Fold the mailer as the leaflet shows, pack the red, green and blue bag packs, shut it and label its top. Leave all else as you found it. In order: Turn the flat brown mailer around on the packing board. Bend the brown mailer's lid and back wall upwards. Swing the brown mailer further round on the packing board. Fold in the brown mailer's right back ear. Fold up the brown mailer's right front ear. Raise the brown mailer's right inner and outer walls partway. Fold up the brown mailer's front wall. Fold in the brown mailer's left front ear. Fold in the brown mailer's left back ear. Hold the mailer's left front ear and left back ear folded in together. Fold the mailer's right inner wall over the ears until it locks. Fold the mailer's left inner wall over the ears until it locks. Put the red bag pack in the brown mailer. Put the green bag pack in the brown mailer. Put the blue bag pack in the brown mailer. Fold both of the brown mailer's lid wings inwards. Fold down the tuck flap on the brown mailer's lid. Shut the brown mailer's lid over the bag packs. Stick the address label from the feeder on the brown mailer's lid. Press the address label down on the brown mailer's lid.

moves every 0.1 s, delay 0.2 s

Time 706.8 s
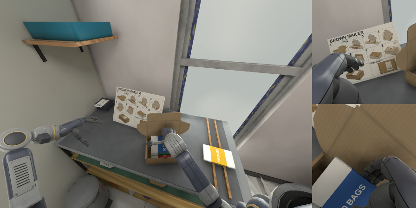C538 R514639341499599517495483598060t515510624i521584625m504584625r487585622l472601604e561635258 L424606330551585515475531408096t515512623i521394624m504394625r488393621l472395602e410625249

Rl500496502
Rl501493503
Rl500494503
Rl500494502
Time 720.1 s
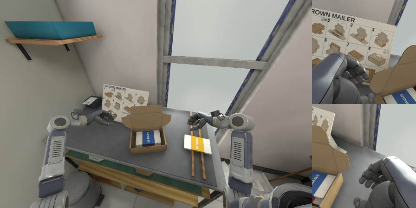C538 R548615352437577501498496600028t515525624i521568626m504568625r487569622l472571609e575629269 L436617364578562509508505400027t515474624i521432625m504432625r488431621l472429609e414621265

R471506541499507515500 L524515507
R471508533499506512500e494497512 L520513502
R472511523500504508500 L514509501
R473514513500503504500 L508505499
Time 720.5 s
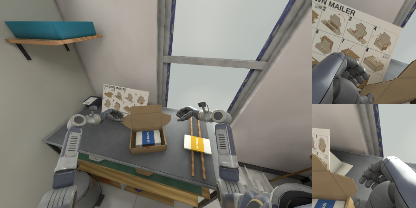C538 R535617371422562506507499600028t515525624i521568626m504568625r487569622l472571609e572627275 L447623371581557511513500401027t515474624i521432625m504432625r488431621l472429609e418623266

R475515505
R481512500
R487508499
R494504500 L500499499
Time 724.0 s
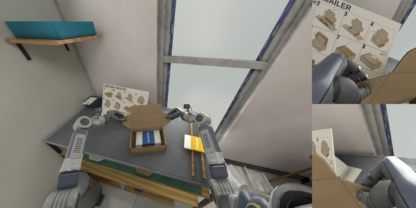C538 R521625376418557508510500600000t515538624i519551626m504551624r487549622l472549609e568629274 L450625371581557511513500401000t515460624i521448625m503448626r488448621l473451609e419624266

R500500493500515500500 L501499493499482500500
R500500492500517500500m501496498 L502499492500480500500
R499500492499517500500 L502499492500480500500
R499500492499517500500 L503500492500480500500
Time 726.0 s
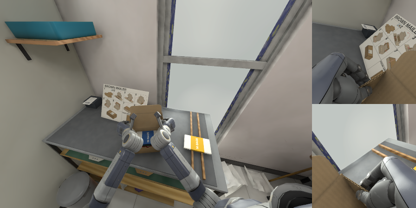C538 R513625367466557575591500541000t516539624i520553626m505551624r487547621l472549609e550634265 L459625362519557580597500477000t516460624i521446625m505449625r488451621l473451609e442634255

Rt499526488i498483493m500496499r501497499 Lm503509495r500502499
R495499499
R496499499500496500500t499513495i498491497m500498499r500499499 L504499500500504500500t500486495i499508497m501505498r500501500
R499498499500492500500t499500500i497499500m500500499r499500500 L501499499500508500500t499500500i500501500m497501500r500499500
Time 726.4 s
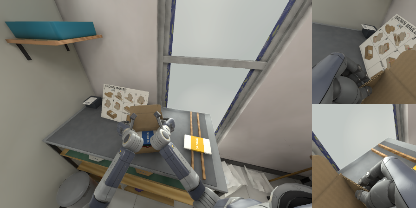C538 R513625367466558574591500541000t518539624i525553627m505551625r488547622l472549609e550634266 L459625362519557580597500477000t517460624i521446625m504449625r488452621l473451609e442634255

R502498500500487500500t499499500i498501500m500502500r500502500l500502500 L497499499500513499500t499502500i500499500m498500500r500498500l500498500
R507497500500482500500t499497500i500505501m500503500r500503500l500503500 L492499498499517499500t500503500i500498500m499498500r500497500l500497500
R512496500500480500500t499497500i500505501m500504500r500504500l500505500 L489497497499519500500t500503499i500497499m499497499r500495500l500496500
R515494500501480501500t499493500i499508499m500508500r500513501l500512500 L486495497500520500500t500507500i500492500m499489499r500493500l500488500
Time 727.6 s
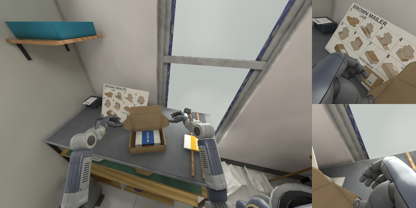C538 R529618367422556529536501593034t515522624i521572626m504571625r488572621l472574609e561634261 L443618359571556544553499415034t515478624i521428625m504429625r488429621l473426609e432634248

R505508510501483509500 L493507509503517491500
R503509511501484510500 L494509510504516490500
R502510512501484511500 L495510511504516490500
R502510512502484511500 L496511511503516490500
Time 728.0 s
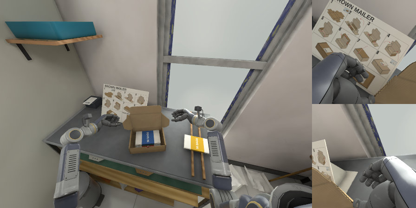C538 R530621371412546511514503599034t515522624i521572626m504572625r488572621l472574609e566631269 L441621362585546528532498405034t515478624i521428625m504429625r487429621l473426609e425631254

R502509510502486510500 L496509510503514491500
R501507507501490507500 L497506507503510493500
R501504504500494504500 L499504503502506496500
R501500501500497502500 L500501500
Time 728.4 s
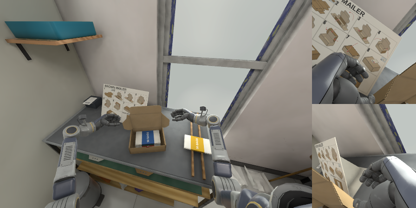C538 R531624375406533493493501600034t515522624i521572626m504572625r488572621l472574609e570627277 L440624366594533511512499401034t515478624i521428625m504429625r487429621l473426609e420626262

R500499498 L500499499500500499500
hold
hold
hold
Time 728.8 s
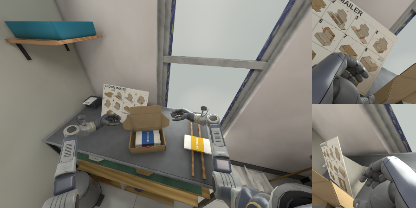C538 R531624375405531490490501599034t515522624i521572626m504572625r488572621l472574609e570626279 L440625366595531509510500401034t515478624i521428625m504429625r487429621l473426609e419625264

hold
R500500500
hold
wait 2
R495499495502501500500t500501500i500499500m500499500r500499500l500499500 L504499499501501501500
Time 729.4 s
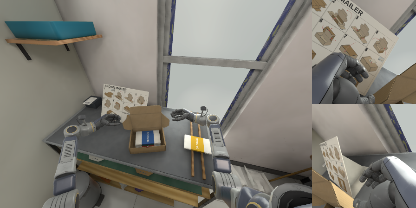C538 R531625375405531490490501599034t515522624i521572626m504572625r488572621l472574609e570626279 L440625366595531509510499401034t515478624i521428625m504429625r487429621l473426609e420625264

R489499491503502500500 L509500499502502501500
R485500492 L514500499502502500500
R482500496 L518499500
R474500497 L526499501
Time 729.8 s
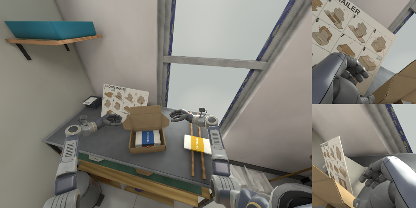C538 R527625373405531493492498600033t515523624i521571625m504571625r488571621l472573609e568628276 L443625366595531508508501400034t515478624i521428625m504429625r487429621l473426609e421625264

R467499496 L534499502
R464499495 L537499502
R464499495 L536499501
R470500496t501499500 L530500501
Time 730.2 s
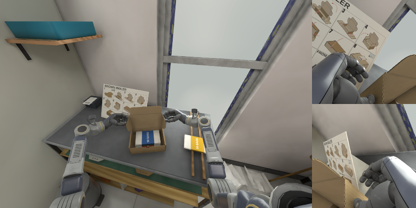C538 R514625372405531493492498600032t514524624i521571625m504571625r488571621l472573609e564629274 L456625368595531508508502400034t514478624i521428625m504429625r487429621l473426609e425627263

R478500497 L522500501
R488500498 L512499500t502500501
hold
Rt501500500
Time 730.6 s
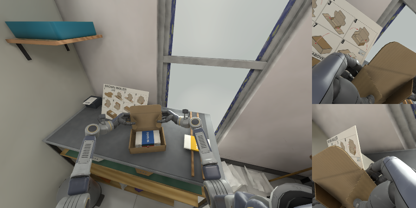C538 R505625372405531492492499600033t515522624i521571626m504571625r488571621l472573609e562630274 L466625368595531508508502400035t514478624i521428625m504429625r487429621l473426609e428628263

Ri500499500
Ri500495500m500496500r500496500l500496500 Lt501498500i500504500m500504500r500504500l500504500
R500499500i500499500m500488500r500488500l500488500 L500500500i500512500m500512500r500511500l500511500
R500499501m500488500l500488500 L500500502t500498499i500507500m500512500r500512500l500511500
R499499502t501508499i500497499m500502499r500499500l501497500 L500499502t501492498i500499499m500498499r500501500l500502500
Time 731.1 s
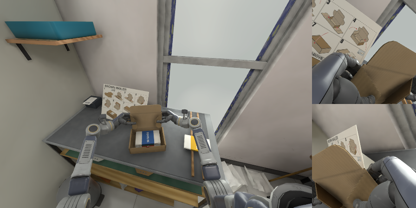C538 R504625372405531493492499600032t514521624i521569626m504567626r487567622l472568610e562630274 L466625368595531508508502400032t515479625i521432626m504432626r487433622l473431609e428628262

R499499502t501516497i500493499m501505499r500502500 L500499502t501484497i499499499m500495499
R500499502t502522495i500490498m501504499r500503500 L500499502t502478495i499503498m500496499r500496500
R500499502t501515496m500498499r500496499 L500499502t501484496i500507498m500502499r500503499
R500499501i500489497m500494499r500497499l500498500 L500499502i500510498m500505499r500503499l500502500e496498502
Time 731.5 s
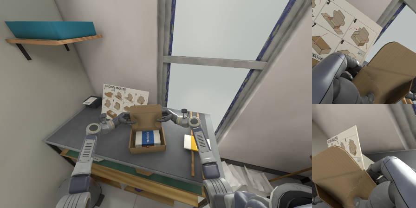C538 R504625373405531493492499600021t515531623i521566625m504568625r487565622l473565610e562630275 L466625370595531508508501400021t515468623i521433625m504432625r487434622l473433609e428628264

R500499501t500505499i499489497l500497500 L499499502t500496499i500510498l500503500e496498502
Rm500496499r500499500 Lt499496499m500503499l500503500e498498502
Rt500506499l500497500 Lt499494499m500502500l500503500
Rt501507498i500493498m500498499 Lt500492498m500502500
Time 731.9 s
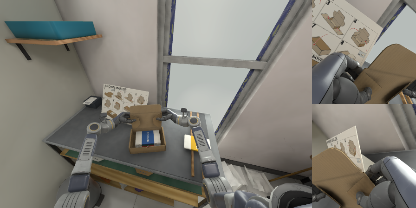C538 R504625374405531493492499600009t516536622i520559624m504562624r487562621l473563610e562629276 L466625371595531508508501400010t516463622i521440624m504437624r487437621l472435609e427627264

Rm500498500r500499500l500498500 Lm500502500l500502500
Ri500493498m500498500 Lt500493498i500505499m500503500l500502500
Rt500506499i500493498r500499500l500499500
Rt500503499i500495499 Lt500496499i500503499m500501500
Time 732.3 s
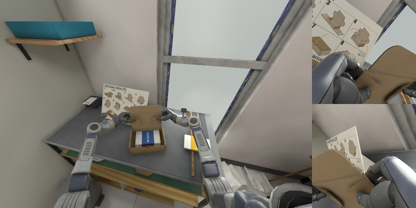C538 R504625374405531493492499600006t516538622i521558624m504560623r487561621l473560610e562629276 L466625371595531508508502400005t516461622i521441624m504439624r487437621l472438609e427627264

Rt500501500i500499500m500501500 Lt500499500i500500499m500499500l500499500
Rt500498500i500502500m500502500r500502500l500502500 Lt500501500i500498500m500497500r500499500l500498500
Rt500497500i500503500m500503500r500504500l500504500 Lt500503500i500497500m500496500r500497500l500496500
Rt500496500i500503500m500504500r500505500l500505500 Lt500503500i500496500m500495500r500496500l500495500
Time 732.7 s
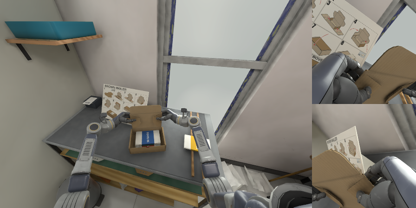C538 R504625374405531493492499600008t516537622i521560625m504560624r487561621l472560610e562629276 L465625371595531508508502400007t515462623i521440624m504439624r487436621l472438609e427627264

Rt500497500i500503500m500504500r500505500l500505500 Lt500503500i500496500m500495500r500496500l500495500
Rt500498500i500502499r500503500 Lt500503500m500497500r500498500
Rt500499500
Lt500501499
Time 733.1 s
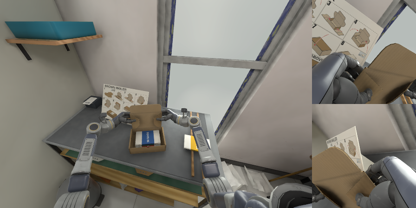C538 R504625374405531493492499600017t515533622i521565625m504565624r487567621l472566610e562629276 L465625371595531508508502400017t515467623i521435624m504434624r487432621l472432609e427627264

hold
Lt501499499
R501499498t501500499 L500499498
R504499497i499499500 L498499496t501498500i500501500
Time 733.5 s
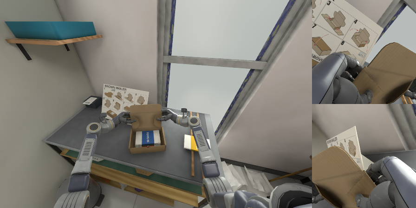C538 R504625374405531493492499600019t515532622i521565624m504565624r487567621l472566610e562629276 L465625371595531508508502400019t515468622i521435624m504434624r487432621l472432609e427627265

R508499497 L493499496
R513499498t500502500i499497500 L488499496
R518499498i500497499 L482499495t500497500
R524500499t500503500i500497499 L478500494
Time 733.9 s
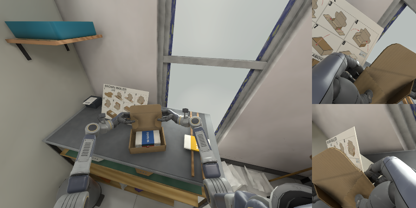C538 R507625373405531493492498600020t516530622i520566625m504566624r487567621l472566610e562629275 L462625370595531508508502400019t516468622i521434624m504434624r487432621l472432609e426627264

R529500499e511497501 L472500494i499502499
R534499500 L467499494t500502500i500501500l500497500
R537499501t500497501i501503501m500502501r500502500l500506500 L463498495t500506501i500498501m500498501r500499500l500496500
R534499502t499494502i501504501m500503501 L467499496t499508502i500496501r500499501
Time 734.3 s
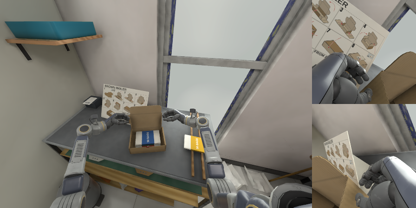C538 R520625373405531493492499600016t516533622i520563624m504565624r487567621l472566610e566629275 L450625368595531508508502400016t516466622i521436624m504434624r487432621l472431609e423626263

R519500501t499493502i501505501m500503501r500502500 L481500497t499507502i500496501m500498501r500499501
R506499500i500503501
Rt500497501i500502501 L500499499r500499500
R500499498t500498500 Lt500501500i500499500m500499500
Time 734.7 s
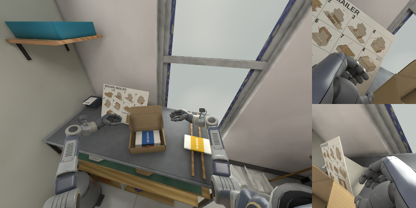C538 R529625374405531493492499600027t515526624i521568625m504569625r487569621l472572610e569627276 L441625367595531508508502400028t515474624i521432625m504431625r487431622l472428609e420625264

R499498498500500499500 L501498499500500501500t500505500i500495500m500495500r500496500l500496500
R499494499501500495500t500499500 L501496499499500505500r500496500
R499490500501500491500 L500491499499500509500
R499485500501500486500 L500487500498500514500
R498481500501500482500 L500484500497500517500
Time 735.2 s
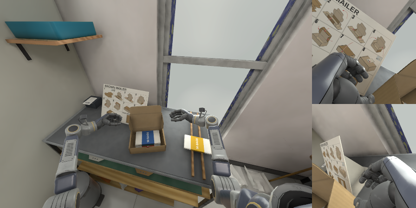C538 R529624374407536493492498600029t515525624i521569626m504569625r487569621l472572610e569627277 L441624367593536508508501400036t515479624i521427625m504427625r487427622l472425609e419624265

R498480500502501481500 L501483500497501518500e485487510
R497481500502500481500 L501483501497501518500e484485512
R497481500501500481500 L501483501497501518500
R497480500501500481500 L501484500497501518500
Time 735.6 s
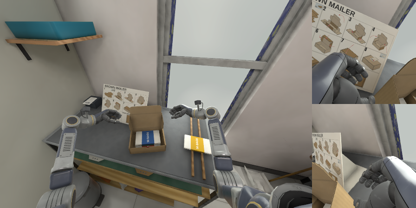C538 R528617374419559494492499600029t515524624i521569626m504569625r487569621l472572610e573623283 L441618367581558505507499400038t514479624i521427625m504427625r487426622l472424609e413619268

R497480500502500481500 L502484500498501518500
R496481500502500481500 L502483501498501518500
R496482500502500481500 L502483501497501518500
R496482500501500481500 L502484500497501518500
